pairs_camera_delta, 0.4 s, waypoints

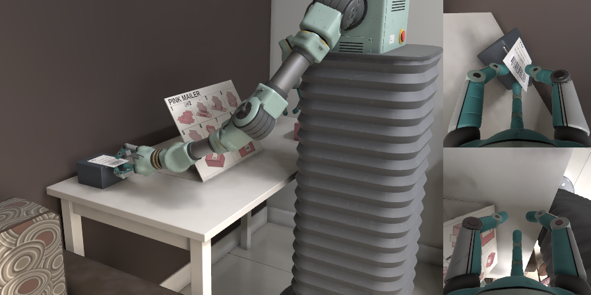R 252 -142 1957, 0 95 30, 57 25 -78, 37, tips 0 -27 147, 23 13 146, -23 13 147. L -322 52 1642, -83 10 55, -22 -96 -16, 32, tips 0 24 146, 21 -12 146, -21 -12 146. Base. Camera 1373, 0 -95 -30

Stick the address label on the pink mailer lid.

R: position x=+0 y=+0 z=+0 grip=+1 thumb thumb_x=+0 thumb_y=+1 thumb_z=-1 index index_x=+0 index_y=+0 index_z=+0 middle middle_x=-1 middle_y=+0 middle_z=+0 | L: position x=+1 y=+1 z=-1 grip=-1 thumb thumb_x=+0 thumb_y=-2 thumb_z=+0 index index_x=-1 index_y=+1 index_z=+0 middle middle_x=+1 middle_y=+1 middle_z=+0 | base forward=+0 left=+0 turn_left=+0.0
